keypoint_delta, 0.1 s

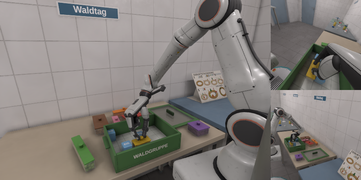R 15 384 545, 17 93 -32, -89 0 -46, 3, tips 19 50 176, 23 84 178, 10 64 90, -15 60 80, -31 59 73. Base. Camera 1329, -1 27 96, 100 3 0

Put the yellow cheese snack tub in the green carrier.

R499499500493500497501500502t502513496i502488495m500500500r501500500l501500500 B500500500
